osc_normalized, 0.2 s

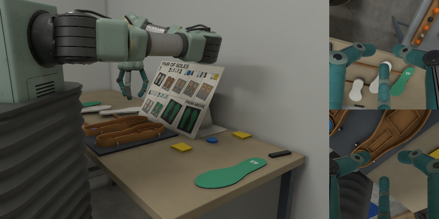R 399 -217 980, 2 2 -100, -42 -91 -3, 46, tips 0 -31 146, 27 15 147, -26 15 147. L 440 299 1046, 0 0 -100, -7 100 0, 29, tips 0 23 146, 20 -11 147, -19 -11 147. Base. Camera -524 -519 1176, 95 19 -26, 19 -98 -1

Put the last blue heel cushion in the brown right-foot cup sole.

[0.001, -0.299, 0.003, 0.013, -0.006, -0.467, 0.36, 0.000, 0.000, 0.000, 0.000, 0.000, 0.000, 0.000, 0.000, 0.000, 0.000, 0.000, 0.000, 0.000, 0.000, 0.000, 0.58, 0.000, 0.000, 0.000, 0.000, 0.000, 0.000, 0.000, 0.000, 0.000, 0.000, 0.000, 0.000]
